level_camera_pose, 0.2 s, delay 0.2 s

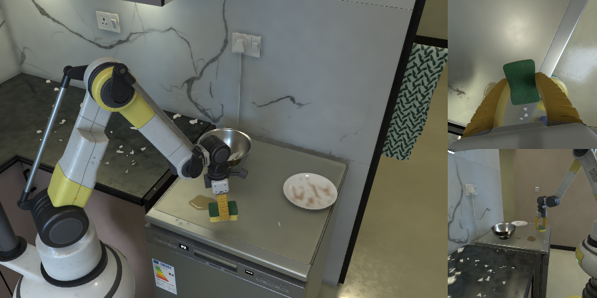R 0 1007 991, 9 100 1, 11 0 -99, 52. Camera 1070, 0 60 80, 100 0 0
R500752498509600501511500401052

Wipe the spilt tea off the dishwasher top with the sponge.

R497753507509600501518500402045
